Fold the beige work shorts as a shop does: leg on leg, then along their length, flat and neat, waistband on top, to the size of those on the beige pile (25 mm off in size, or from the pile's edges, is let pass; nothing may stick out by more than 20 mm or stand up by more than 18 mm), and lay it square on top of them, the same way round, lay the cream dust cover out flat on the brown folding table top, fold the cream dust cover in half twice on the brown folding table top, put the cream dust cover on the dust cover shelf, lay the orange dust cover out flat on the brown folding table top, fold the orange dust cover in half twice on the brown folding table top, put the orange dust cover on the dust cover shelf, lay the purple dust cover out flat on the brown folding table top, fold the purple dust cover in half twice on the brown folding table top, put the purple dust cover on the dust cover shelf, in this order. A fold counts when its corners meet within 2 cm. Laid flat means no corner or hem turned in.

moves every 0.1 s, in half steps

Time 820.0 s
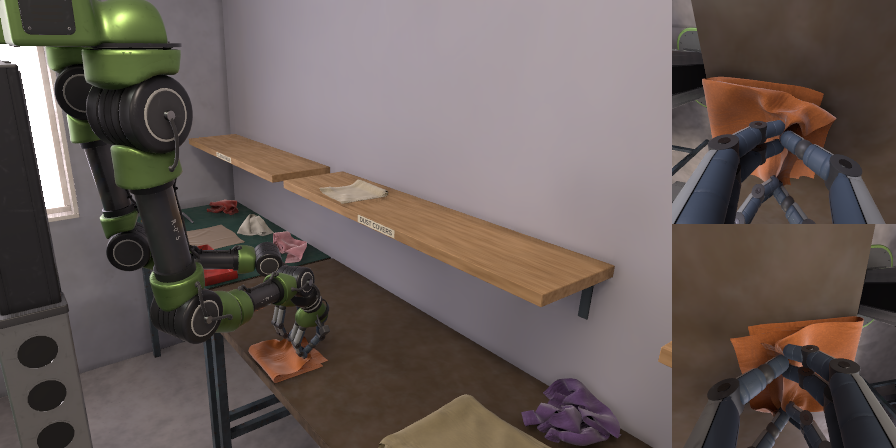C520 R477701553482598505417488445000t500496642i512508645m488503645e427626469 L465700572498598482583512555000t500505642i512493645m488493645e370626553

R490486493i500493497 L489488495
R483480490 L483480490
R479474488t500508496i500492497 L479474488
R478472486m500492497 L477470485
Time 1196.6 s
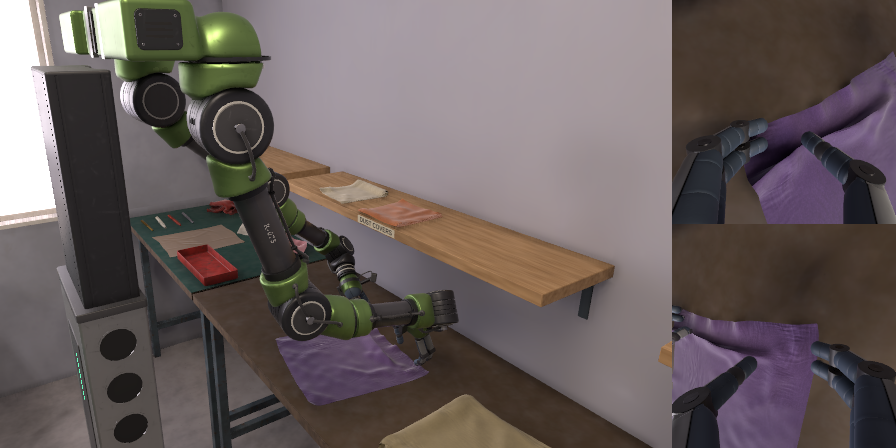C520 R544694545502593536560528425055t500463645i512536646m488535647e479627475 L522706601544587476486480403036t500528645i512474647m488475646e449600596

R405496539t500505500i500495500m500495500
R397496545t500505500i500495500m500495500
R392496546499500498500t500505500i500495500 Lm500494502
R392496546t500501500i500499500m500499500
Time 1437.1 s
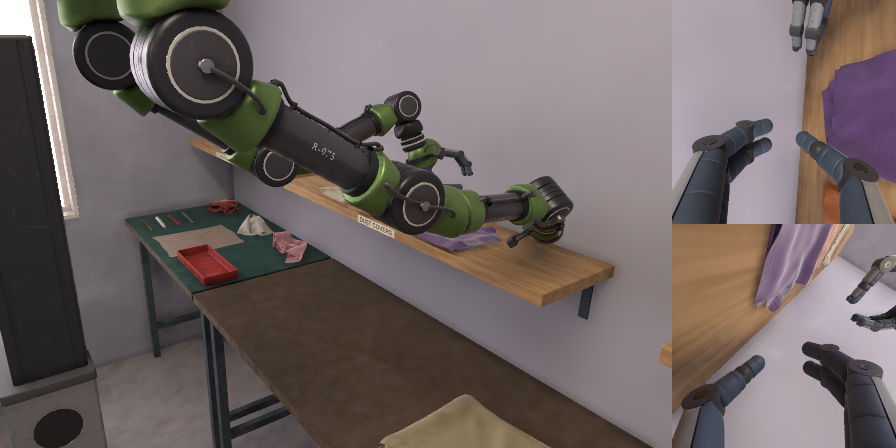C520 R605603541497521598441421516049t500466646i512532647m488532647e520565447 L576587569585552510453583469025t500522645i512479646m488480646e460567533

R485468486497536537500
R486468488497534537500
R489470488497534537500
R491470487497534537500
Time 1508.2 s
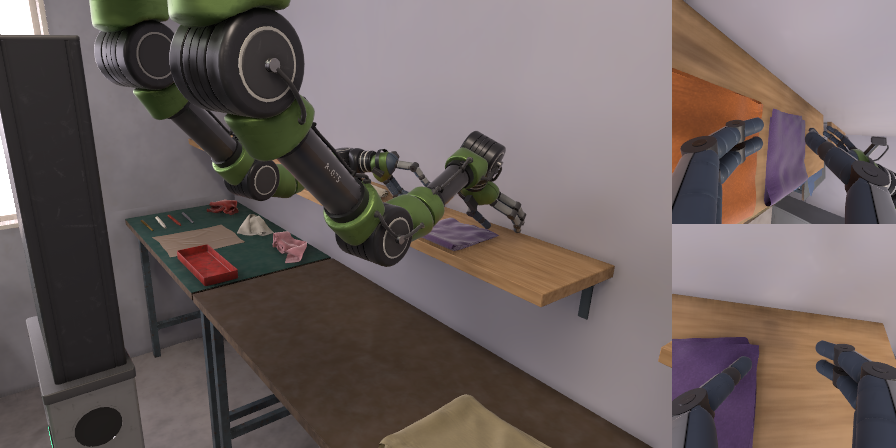C520 R594607541561576523560474425070t500456646i512542647m488543647e512581455 L554601592581550469531418451045t500532646i512470647m488470647e447581551

hold
hold
hold
hold
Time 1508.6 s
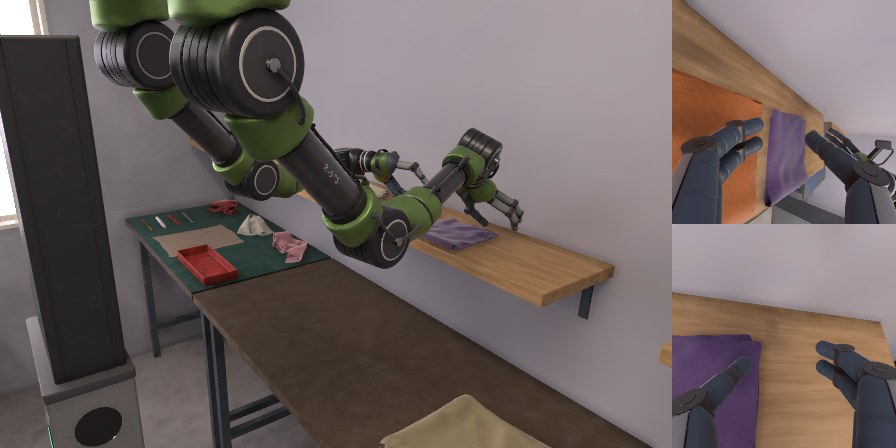C520 R593606541561576523561474425070t500456646i512542647m488543647e511581455 L554601592581550469531418451045t500532646i512470647m488470647e447581551

R504496492509500509500t500508500i500492500m500492500
R509494486517500517500t500512500i500488500m500488500
R516494481525500524500t500512500i500488500m500488500
R518494477526500526500t500503500i500498500m500498500
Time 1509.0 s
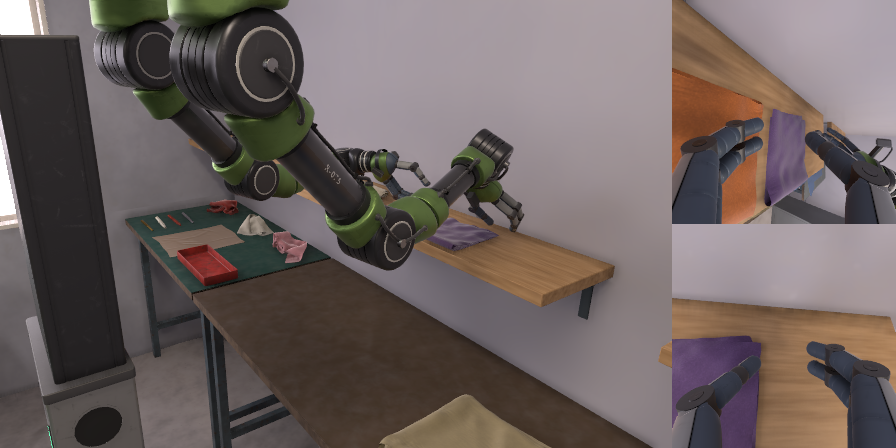C520 R594605540554579529562486423048t500467646i512532647m488532647e513581453 L554601592581549469531418451045t500532646i512470647m488470647e447581551

R520494476527500527500t500511497i500492498m500492498
R520494476527500527500t500503499i500498499m500497499
R518494477527500527500t500512497i500491498m500490498
R516494478529500526500t500499501i500500501m500500501
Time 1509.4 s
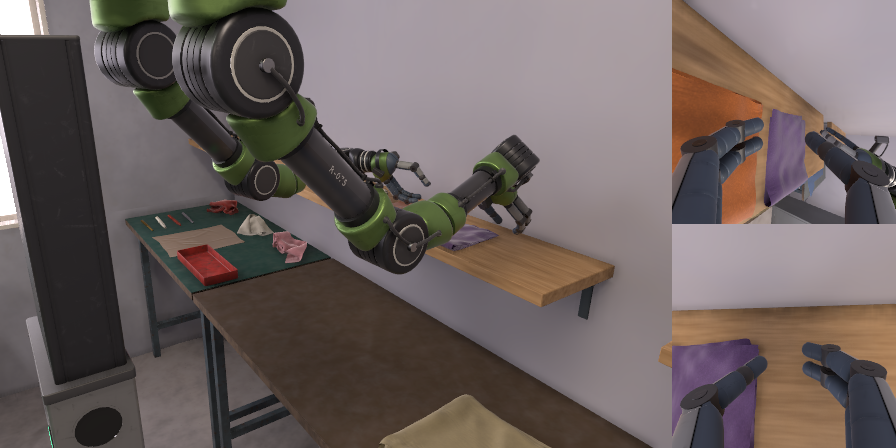C520 R597605537543581541563506422034t500475644i512526645m488526645e517581449 L554601592581550469531418451045t500532646i512470647m488470647e447581551

R516494478529500526500t500505500i500496500m500496500
R518496477529500526500t500495502i500502501m500503501
R515496477528500529500
R511500477528498529500i500502501
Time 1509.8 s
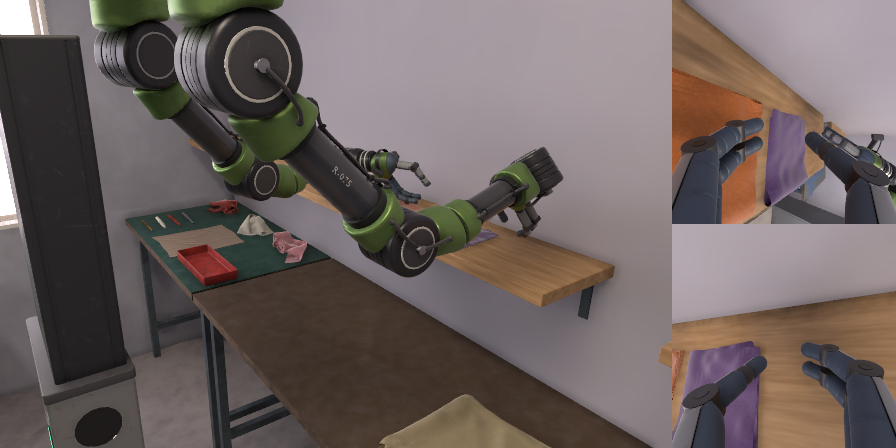C520 R600604534531579553560527425038t500472645i512527646m488527646e521580445 L554601592581550469531418451045t500532646i512470647m488470647e447581551

R509502479530498528500
R508504480530498528500
R506504481531498529500
R506502478531498529500
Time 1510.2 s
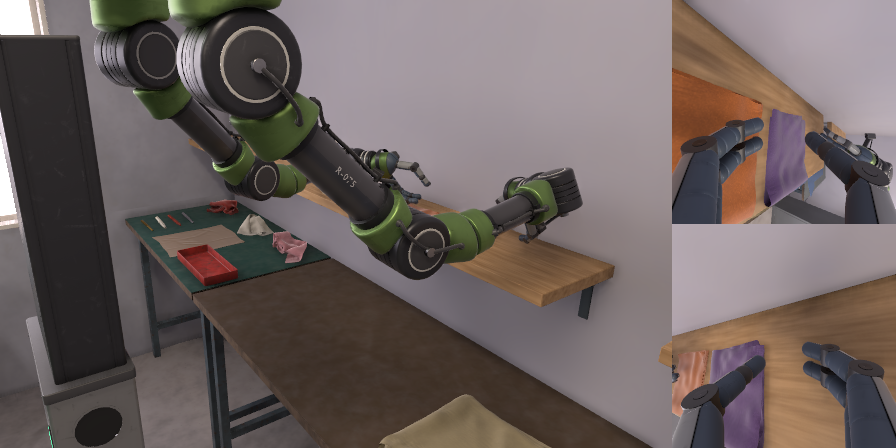C520 R601605532518573566555548432040t500471646i512528647m488528646e524579442 L554601591581550469531418451045t500532646i512470647m488470647e447581551

R506502478530498528500
R506502478532498527500
R506504481532498527500
R506504481530498528500
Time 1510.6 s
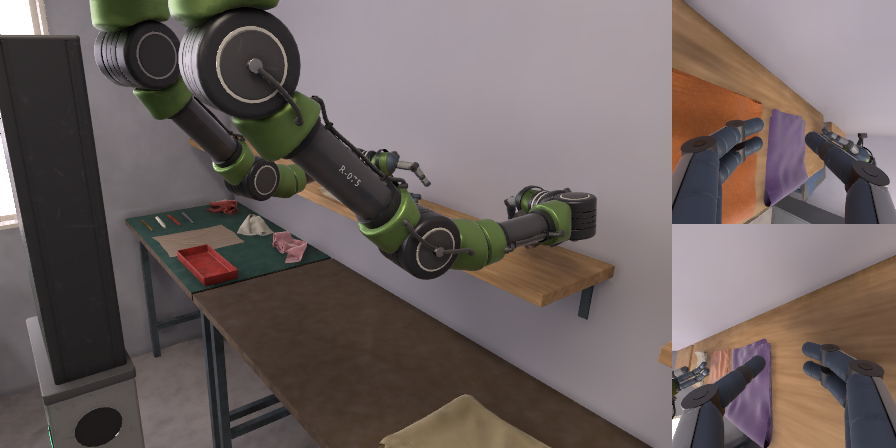C520 R602606529507563577547566442040t500471646i512528647m488528646e527578439 L554601591581550469531418451045t500532646i512470647m488470647e447581551

R506504481530498528500
R505502479530498528500
R505504479530498528500
R506502481529498526500
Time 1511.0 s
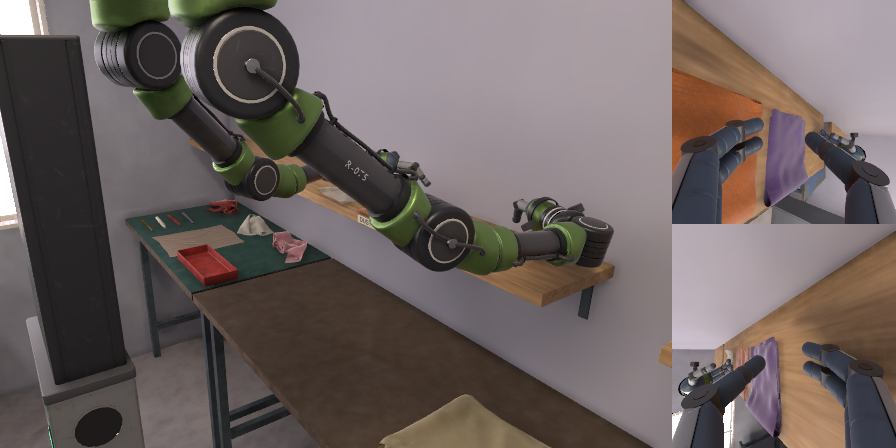C520 R603606527497550587537581454040t500471646i512528647m488528646e532574437 L554601591581550469531418451045t500532646i512470647m488470647e447581551

R504500485521498519500
hold
R496498495506500505500
hold
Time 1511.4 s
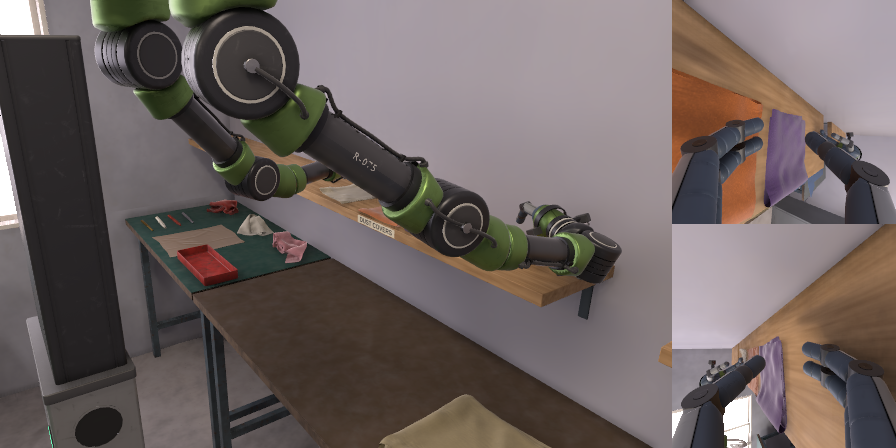C520 R604607526493543590531587461040t500471646i512528647m488528646e537568438 L554601591581550469531418451045t500532646i512470647m488470647e447581551

hold
hold
R495496496
R493496497498502501500t500504500i500496500m500496500 Lt500504500i500496500m500496500
R492492503499504513500t500505500i500495500m500490500 L491492501507500503500t500512500i500488500m500488500
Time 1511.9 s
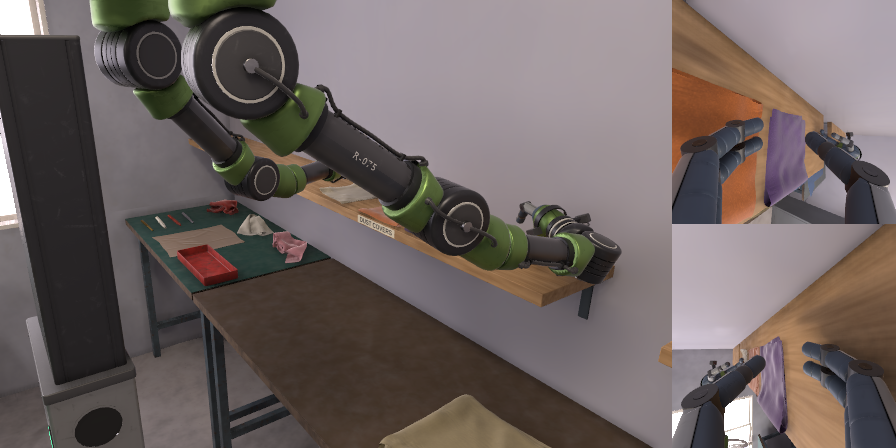C520 R604606526494543590531587461039t500472646i512527647m488527646e537568438 L554601591581550469531418451047t500533646i512469647m488469647e447581551

R491488511499510526500t500505500i500495500m500496500 L484484505514498505500t500520500i500480500m500480500
R490484517499512536500t500505500i500495500m500495500 L477476509519498509500t500518500i500481500m500481500
R489486518497514540500t500505500i500495500m500496500 L474474512521496509500
R490484520498516541500t500503499i500498499m500498499 L474474512521496509500
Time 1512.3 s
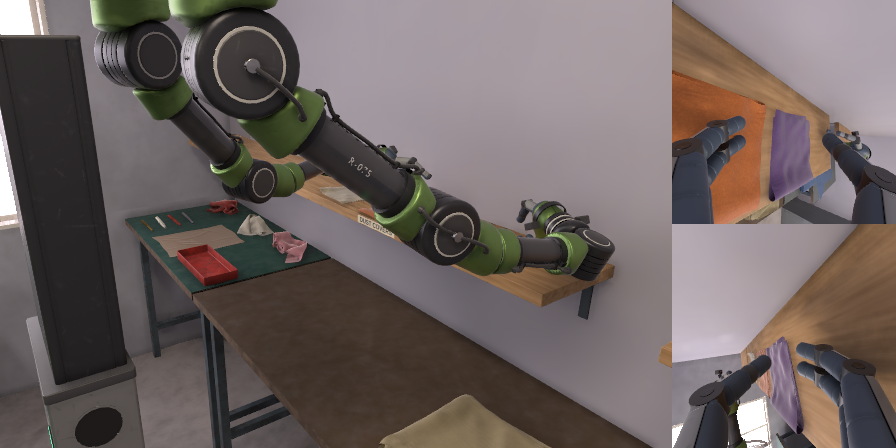C520 R603605528492543590515590459026t500478646i512521647m488520646e533572438 L551598593580555474535424445087t500553646i512449647m488449647e445583550

R491486519499516543500t500510497i500492498m500492498 L474476512523496511500
R491484519499516543500t500504499i500497499m500498499 L473476510523496511500
R491486519499516543500t500509497i500493498m500493498 L473476510523496511500
R492486520496516542500t500496501i500502501m500502501 L473474510523496511500
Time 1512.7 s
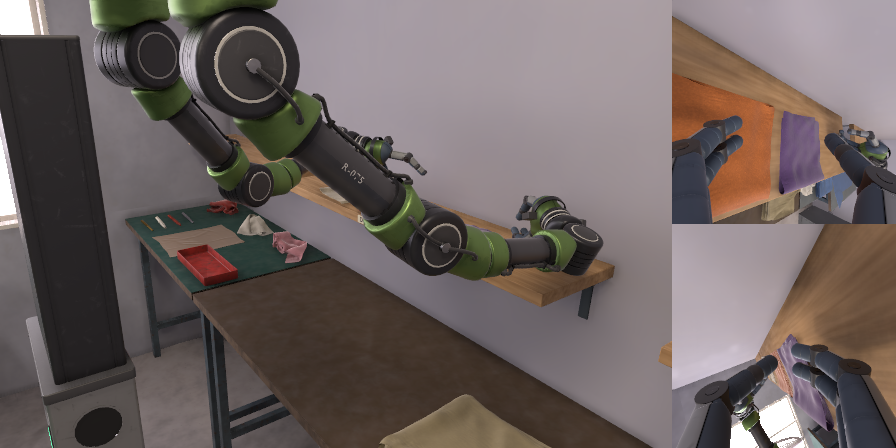C520 R602603532489542590490590457013t500485644i512516645m488515645e529576438 L547595595577562483540433437090t500554646i512447647m488447647e443585548

R491486521496516542500t500496502 L474472512521496509500
R492484520496516542500m500504502 L474472512521496509500
R491486521499516543500 L472476513523496511500
R490490524498516541500t500499500 L466480515524498510500
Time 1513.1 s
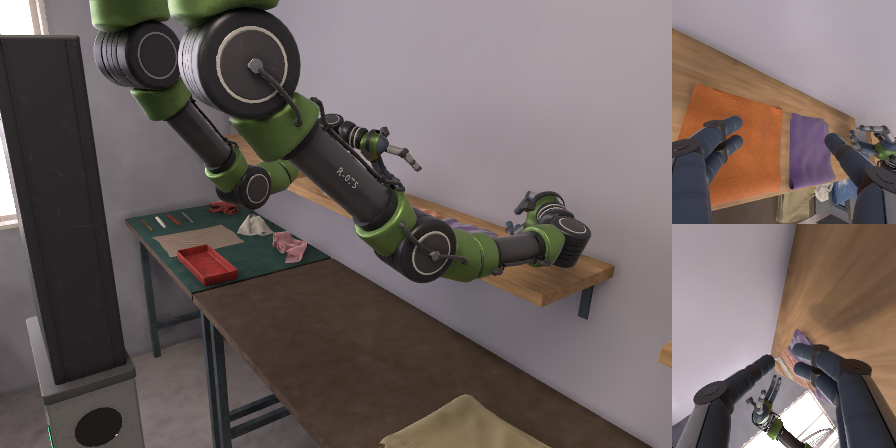C520 R601601535487541590466584457020t500481645i512518646m488518646e525579439 L543591598574567493545443431090t500554646i512447647m488447647e442586548

R488494528498516538500 L459482518527498510500
R488498531498516538500 L454484521527498510500
R486500532498514538500 L452484522527498510500
R486500532497514537500 L450484524527498510500
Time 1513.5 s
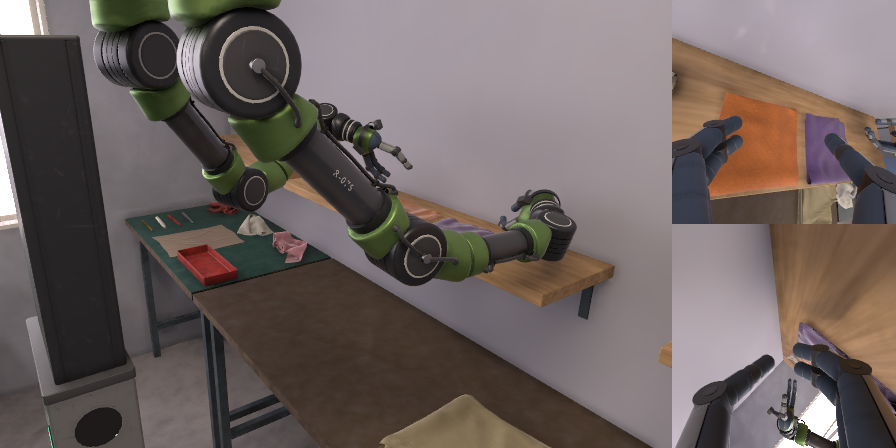C520 R600601540486539591446574460020t500481645i512518646m488518647e522581440 L537589601570571504548456424090t500554646i512447647m488447647e440587547

R488500531497514537500 L450484524529498509500
R486502532497514537500 L452484522529498509500
R486502532499514536500 L452484522529496509500
R486502532499516536500 L452484522527496510500
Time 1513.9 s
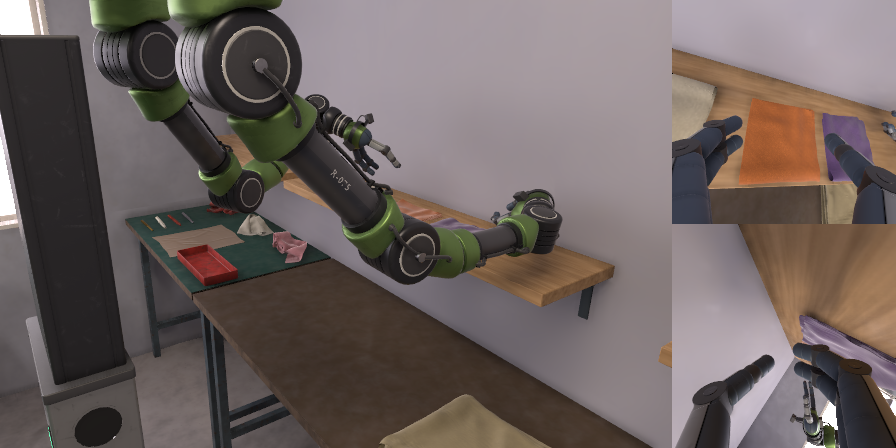C520 R598602546485537591429560464020t500481645i512518646m488518647e520582442 L530587606566573516551471419090t500554646i512447647m488447647e438588547

R486502532499514536500 L454486521526496508500
R486506535499510526500 L466488515
R485512538499506516500 L480492507511500505500
R484518539 L491496501
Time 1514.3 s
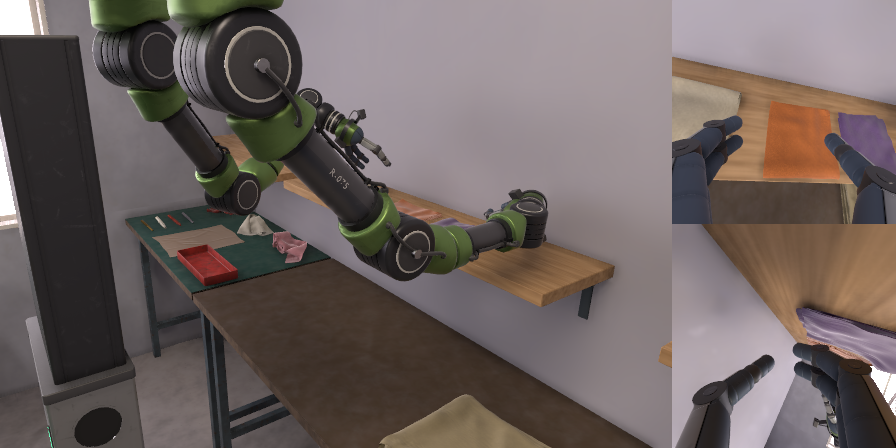C520 R596603552485535592419548468020t500481645i512518646m488518647e519581445 L524585609563573525553482417090t500554646i512447647m488447647e436589547

R485518538
R487512527 L498498497500500500500
hold
hold
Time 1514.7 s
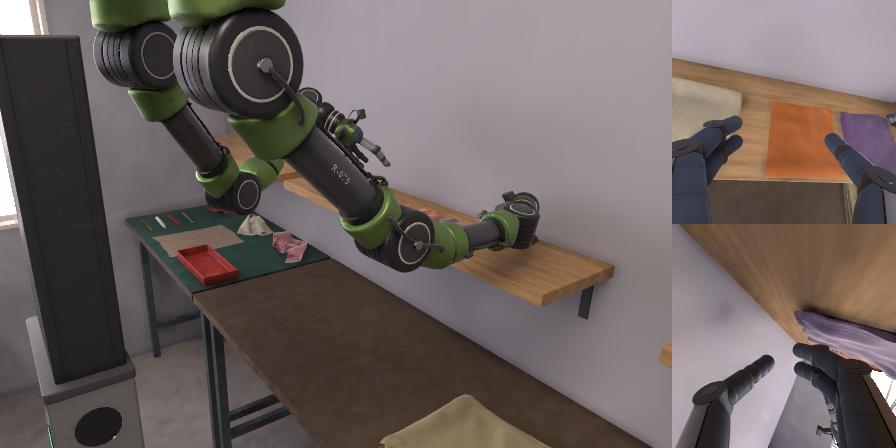C520 R595606557485536592418547468020t500481645i512518646m488518647e519580448 L523585609563573525553483417090t500554646i512447647m488447647e436589547

hold
hold
hold
hold
hold
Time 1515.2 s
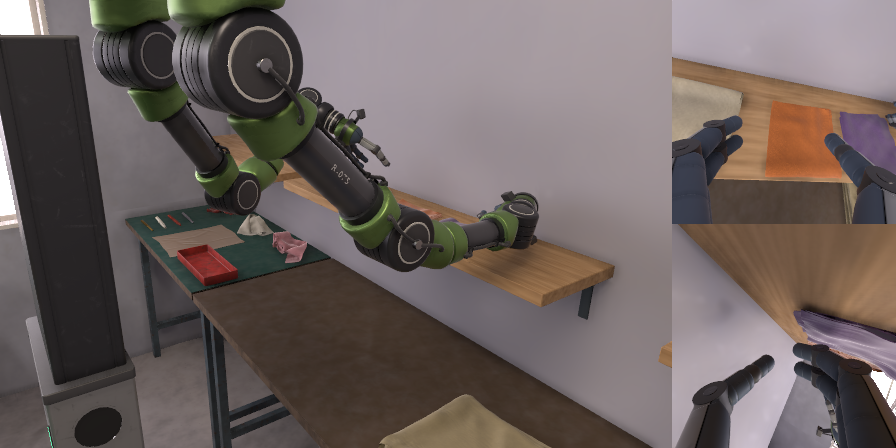C520 R594606557485536592418547468020t500481645i512518646m488518647e519580448 L523585609563573525553483417090t500554646i512447647m488447647e436589547

hold
R496496498
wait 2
R508494487502500503500
R520494476505500504500
R530492466507500507500
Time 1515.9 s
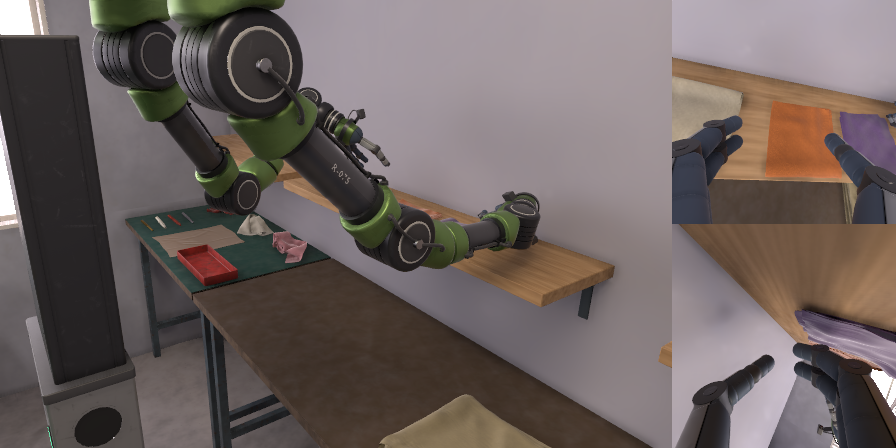C520 R595605556484535593417547469020t500481645i512518646m488518647e520579448 L523585609563573525553483417090t500554646i512447647m488447647e436589547

R533494464507500507500 L500498497
R535492463507502507500
R533492464507502507500
R535492463507502507500
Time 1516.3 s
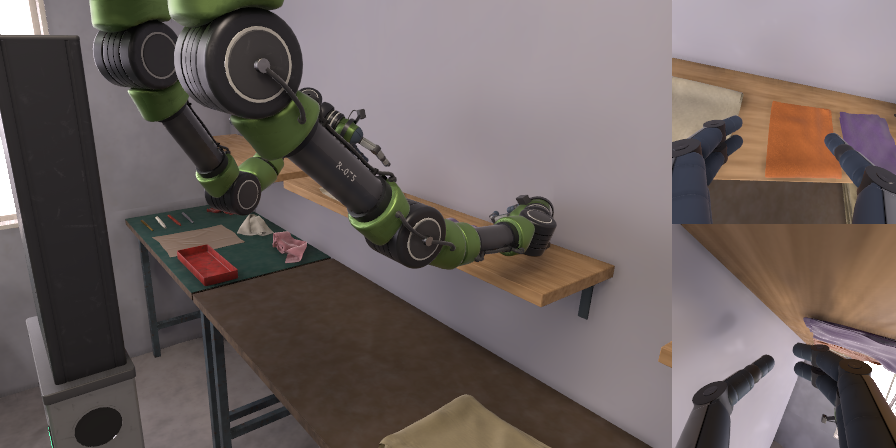C520 R601605551484530594415545471020t500481645i512518646m488518647e524577447 L524585609563573525553483417090t500554646i512447647m488447647e436589547

R531492465507500507500
R523494474505500506500
hold
hold
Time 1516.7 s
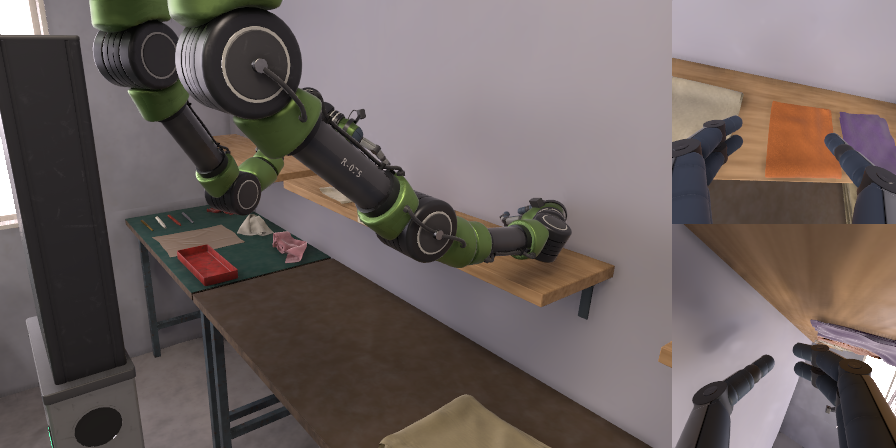C520 R605604547483527595414543472020t500481645i512518646m488518647e527574446 L524585609563573525553483417090t500554646i512447647m488447647e436589547

R498498494
hold
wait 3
R495498496
hold
